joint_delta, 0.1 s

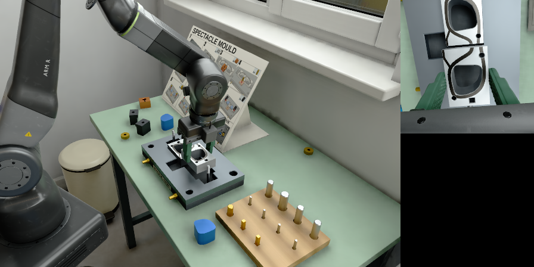R joints 30 32 97 12 52 -103, 412 -231 79, 7 16 -99, 91 -41 0, 58. Torso joints 355. Camera -166 -630 611, 69 47 -56, 56 -83 0

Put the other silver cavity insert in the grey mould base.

R501504503507492493490
